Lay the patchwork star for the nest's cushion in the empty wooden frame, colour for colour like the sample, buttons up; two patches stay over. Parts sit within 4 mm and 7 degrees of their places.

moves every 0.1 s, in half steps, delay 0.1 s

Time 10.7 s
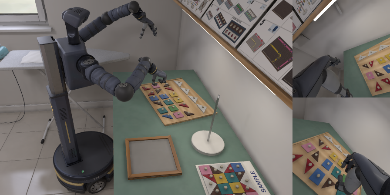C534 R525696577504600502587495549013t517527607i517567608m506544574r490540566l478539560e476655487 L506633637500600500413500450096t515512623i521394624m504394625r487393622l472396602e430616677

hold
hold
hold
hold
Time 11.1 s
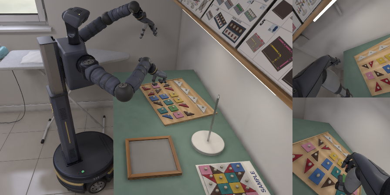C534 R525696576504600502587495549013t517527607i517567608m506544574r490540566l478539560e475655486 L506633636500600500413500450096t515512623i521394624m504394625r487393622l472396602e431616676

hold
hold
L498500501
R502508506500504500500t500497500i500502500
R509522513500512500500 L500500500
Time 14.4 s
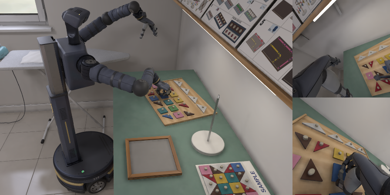C534 R536727591505600500600495499003t518533606i518557608m506544570r490540562l479540556e495664513 L506633636500600500413500450096t515512623i521394624m504394625r487393622l472396602e431616676

R497468466500502500500
R494474441t501505497m500500497r500501497l500501498
R494484420501504502500
R492494406501506502500m500500497l500501498
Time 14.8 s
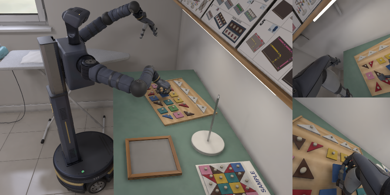C534 R536720584505600500600495498003t518533607i518557608m506544567r491540559l479540554e491661506 L506633636500600500413500450096t515512623i521394624m504394625r487393622l472396602e431616676

R493500400498508501500m500501497r499501499l500501498
R493500400498508501500
R491500402500508500500
R490500400500508500500t500505497r500501499
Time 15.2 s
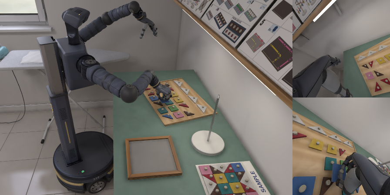C534 R535720563504600500600496493003t518533606i518557608m506545563r490541557l478541551e479660490 L506633636500600500413500450096t515512623i521394624m504394625r487393622l472396602e431616676

R491500399500506500500
R493500400500506500500
R493500400500508500500
R493498400500508500500e427492462
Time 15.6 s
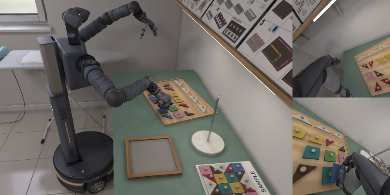C534 R533720542504600500599496488003t518533606i518557608m506545563r490542556l478541551e463657478 L506633636500600500413500450096t515512623i521394624m504394625r487393622l472396602e431616676

R493498400500508500500e427496465
R493500400500508500500
R491500399500508500500
R491500399498506501500
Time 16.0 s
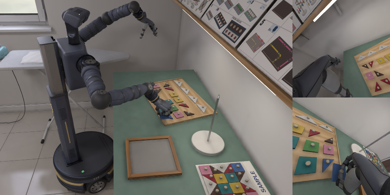C534 R532720520504600500598496482003t518533606i518557608m506545563r490542556l478541551e447656470 L506633636500600500413500450096t515512623i521394624m504394625r487393622l472396602e431616676

R493498400499506498500
R493500400499508498500e445494489
R493500400500508500500e454498493
R492500403500508500500
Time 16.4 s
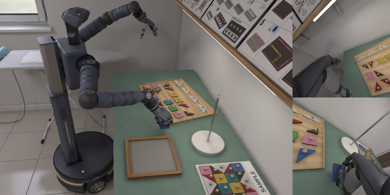C534 R530720498504600499597495477003t518533606i518557608m506545563r490542556l478541551e435653467 L506633636500600500413500450096t515512623i521394624m504394625r487393622l472396602e431616676

R492504409500506500500
R493508422500506500500
R495514446
R498518470
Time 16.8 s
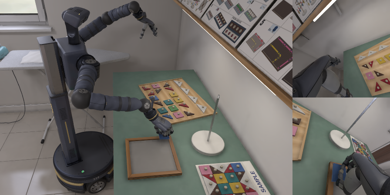C534 R529721479504600499596496472003t518533606i518557608m506545563r490542556l478541551e428652466 L506633636500600500413500450096t515512623i521394624m504394625r487393622l472396602e431616676

R499518487497502500500
R499514496
R500508500500500500500
hold
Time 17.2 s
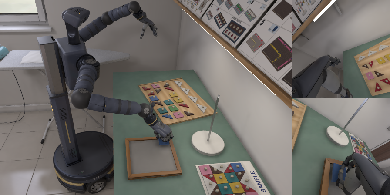C534 R528724475504600498596495471003t518533606i518557608m506545563r490542556l478541551e428652466 L506633636500600500413500450096t515512623i521394624m504394625r487393622l472396602e431616676

hold
hold
R500500500500496500500
R503502500500492500500
R502506499500494500500
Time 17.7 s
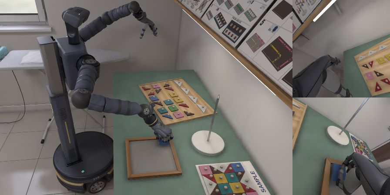C534 R529725475504600499596496472003t518533606i518557608m506545563r490542556l478541551e428652466 L506633636500600500413500450096t515512623i521394624m504394625r487393622l472396602e431616676

R500510500
R500512500
R500510500
R503506503
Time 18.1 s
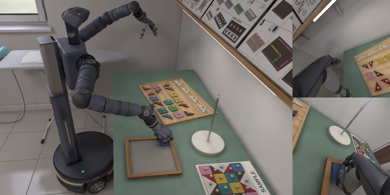C534 R529727475504600499597496475003t518533606i518557608m506545563r490542556l478541551e429652467 L506633636500600500413500450096t515512623i521394624m504394625r487393622l472396602e431616676

R504504505
R504502505
R502502506
hold
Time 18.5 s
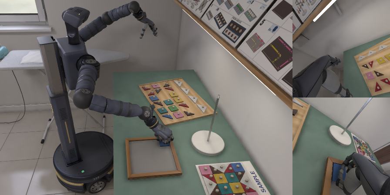C534 R530728475504600499597496475003t518533606i518557608m506545563r490542556l478541551e430652467 L506633636500600500413500450096t515512623i521394624m504394625r487393622l472396602e431616676

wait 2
Rt500502499i501496498
R500498500t500500501i500499500
Rt500498500i500501500
R500496500t500497500i500503500
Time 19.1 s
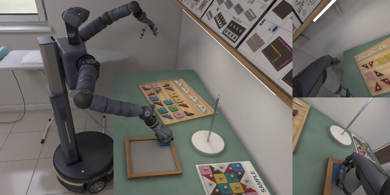C534 R530728476504600499597496475003t518533607i518558608m506545563r490542556l478541551e430652467 L506633636500600500413500450096t515512623i521394624m504394625r487393622l472396602e431616676

R500490500t500496499i500504499e497506500
R500482503t500493501i499509499m500499503r500499502l500499501
R502474506t499495500i499509500m500500506r500497503l501497503
R506472513i499506500m500500506r500499506l500498505
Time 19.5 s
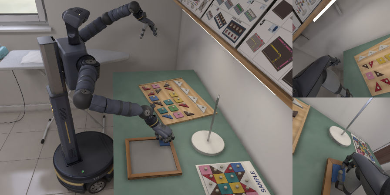C534 R530726476504600499597496475011t518528607i518563608m506544564r490542557l478541551e429653467 L506633636500600500413500450096t515512623i521394624m504394625r487393622l472396602e431616676

R515480535500502500500m500500506r500500504
R524490558500504500500m500499505r500499503l500500502
R533496575500508500500m500499504r500500502l501500502
R536498580500512500500r500500502
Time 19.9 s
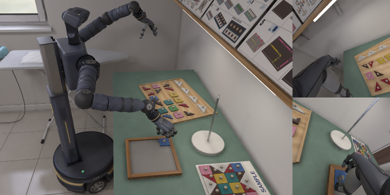C534 R533722483504600499596495474017t517525607i517569608m506544572r490540562l478539556e433653467 L506633636500600500413500450096t515512623i521394624m504394625r487393622l472396602e431616676

R535500583500514500500r500500502l501500502
R535500583500514500500r500500502l500500502
R535498583500512500500r500500502
R535498583500512500500
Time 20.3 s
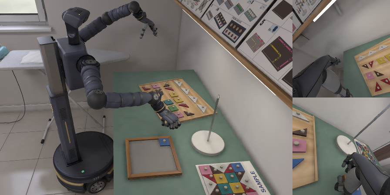C534 R540722500504600499593496464016t517525607i517569608m506543574r490540565l479539558e447655470 L506633636500600500413500450096t515512623i521394624m504394625r487393622l472396602e431616676

R535500583500512500500
R537500582500512500500
R537500582500514500500
R534500582500514500500
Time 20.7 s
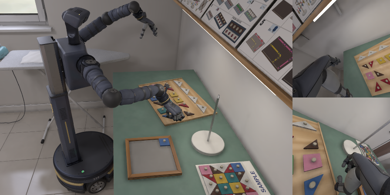C534 R548722518504600498590496456016t517525607i517569608m506543574r490540566l479539559e463657478 L506633636500600500413500450096t515512623i521394624m504394625r487393622l472396602e431616676

R532502576498510501500e570506553
R528504566499508498500e558500548
R519504547499508498500
R510504526
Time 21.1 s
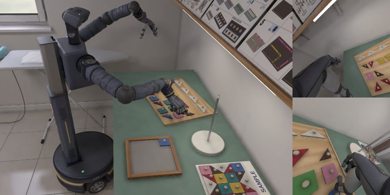C534 R555722535504600498586496449016t517525607i517569608m506543574r490540566l479539559e478659489 L506633636500600500413500450096t515512623i521394624m504394625r487393622l472396602e431616676

R505502512
hold
hold
hold
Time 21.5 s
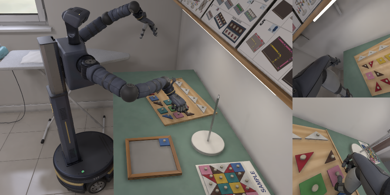C534 R556723538504600497585495447016t517525607i517569608m506543574r490540566l479539559e481659492 L506633636500600500413500450096t515512623i521394624m504394625r487393622l472396602e431616676

R497512500t500504500i500496500
R497522500t500505500i500495500
R500526500i501495500
R500524500i501495500
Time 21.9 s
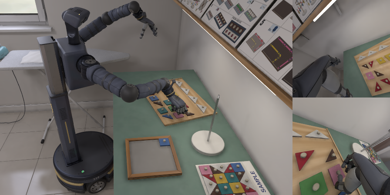C534 R556726538504600497585495447011t517528607i517565608m506543574r490540566l479539559e481660492 L506633636500600500413500450096t515512623i521394624m504394625r487393622l472396602e431616676

R498518501t500502500i501495500
R498510501i500495500
Rt500503500i500495500
R500500500t500503500i500495500
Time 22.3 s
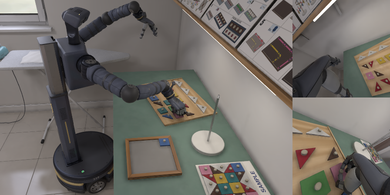C534 R556729538504600497585495447005t517531607i518559608m506543574r490540566l479539559e482661493 L506633636500600500413500450096t515512623i521394624m504394625r487393622l472396602e431616676

Rt500501500i500499500
Rt501501498i501498498
Rt501504497i501496497m500500498r500500497l500501498
R500498500t501506497i501494497m500500497l501500497
R500488500t500505498m500500497r500500497l501501497
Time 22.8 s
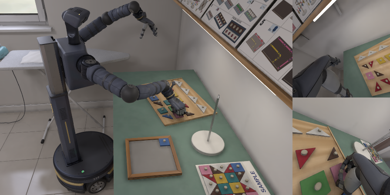C534 R556729538504600497585495447003t518533606i519558608m506543573r490540565l478539559e482661493 L506633636500600500413500450096t515512623i521394624m504394625r487393622l472396602e431616676

R500478500t500505498i501493497m500500497r500500497l501501498
R499470496m500500497r500500497l501501498
R497466487m500500497r500500497l500500498
R491466465500502500500m500500497r500500497l500500498
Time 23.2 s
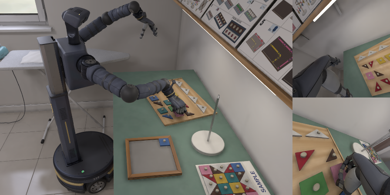C534 R556725538504600497585495447002t518533606i518557608m507543569r490540561l479540555e481660492 L506633636500600500413500450096t515512623i521394624m504394625r487393622l472396602e431616676

R485472444500504500500
R481484421500506500500m500500497r500501498l500501498
R478496408501506502500
R477500403501508502500
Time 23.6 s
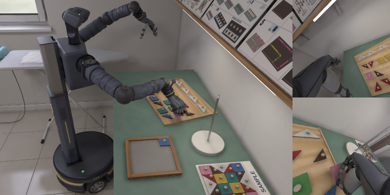C534 R554720527504600497583495445002t518533606i518557608m507543566r490540558l479541553e474658485 L506633636500600500413500450096t515512623i521394624m504394625r487393622l472396602e431616676

R477500403500508500500m500501498r499501499l500501499
R477498403499506498500
R477500403500506500500
R478500402500508500500m500501500r500501499
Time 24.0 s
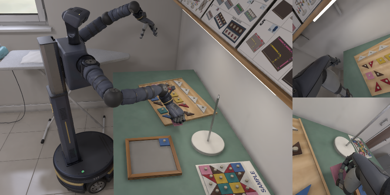C534 R549720506504600497580496441003t518533606i518557608m507544563r490541557l478542551e461657476 L506633636500600500413500450096t515512623i521394624m504394625r487393622l472396602e431616676

R478500402500508500500e449498475
R478500405500508500500e451502477
R478498405499508498500
R477498403499508498500
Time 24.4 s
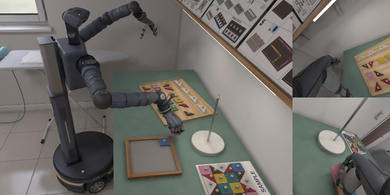C534 R544720485503600497577496436003t518533606i518557608m507545563r490542556l478542551e450656471 L506633636500600500413500450096t515512623i521394624m504394625r487393622l472396602e431616676

R476500402500508500500
R477500403500506500500
R477500403500506500500
R477498403500508500500
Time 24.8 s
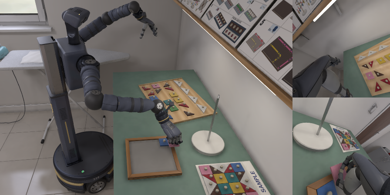C534 R540720464503600497573496432003t518533606i518557608m507545563r490542556l478542551e442655469 L506633636500600500413500450096t515512623i521394624m504394625r487393622l472396602e431616676

R478500405500508500500e480502496
R479502412499506498500e486506496
R482506425497506500500e493506498
R488514447
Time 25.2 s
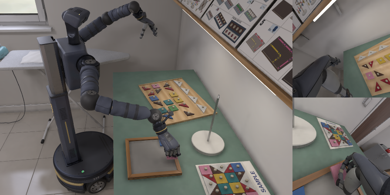C534 R535720443503600497570496429003t518533606i518557608m507545563r490542556l478542551e437655468 L506633636500600500413500450096t515512623i521394624m504394625r487393622l472396602e431616676

R495520470500502500500
R497518487
R499514496
hold
